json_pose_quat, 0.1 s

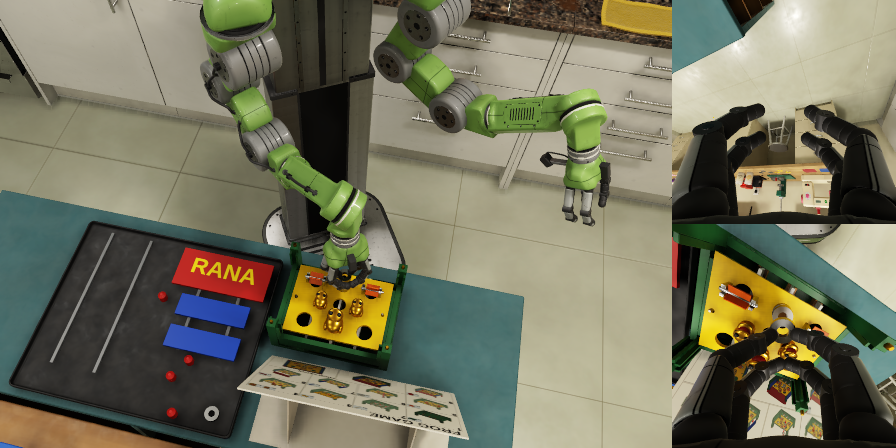R 430 -93 141, 14 0 -99, 0 100 0, 13, tips 19 -14 147, 18 15 147, -18 6 143, -18 -6 143. L 480 432 256, 37 21 -90, -60 80 -5, 43, tips 18 30 146, 18 -29 146, -18 -30 146, -18 29 146. Base. Camera 980 -286 1363, -49 15 -86, 30 96 0
{"right": {"position": [0.430, -0.093, 0.141], "rotation": [0.071, 0.002, 0.997, 0.001], "gripper": 0.013, "thumb": [0.019, -0.014, 0.147], "index": [0.018, 0.015, 0.147], "middle": [-0.018, 0.006, 0.143], "ring": [-0.018, -0.006, 0.143]}, "left": {"position": [0.480, 0.432, 0.256], "rotation": [0.214, -0.312, 0.924, 0.044], "gripper": 0.043, "thumb": [0.018, 0.030, 0.146], "index": [0.018, -0.029, 0.146], "middle": [-0.018, -0.030, 0.146], "ring": [-0.018, 0.029, 0.146]}, "base": [0.000, 0.000, 0.000]}

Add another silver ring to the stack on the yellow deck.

{"right": {"position": [0.430, -0.093, 0.139], "gripper": 0.000, "thumb": [0.019, -0.008, 0.145], "index": [0.018, 0.006, 0.144], "middle": [-0.018, 0.007, 0.144], "ring": [-0.018, -0.007, 0.144]}, "left": {"thumb": [0.018, 0.029, 0.146], "index": [0.018, -0.030, 0.146]}}
